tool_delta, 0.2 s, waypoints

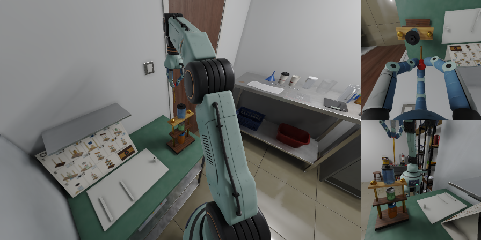R -34 270 629, -2 100 6, -97 -1 -22, 12, tips 0 -13 146, 13 8 146, -12 7 146. Base. Camera 781, 0 64 77, 100 0 0

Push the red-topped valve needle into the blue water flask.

R500474502500501500488t500514493i482491490m516490490 B500500500
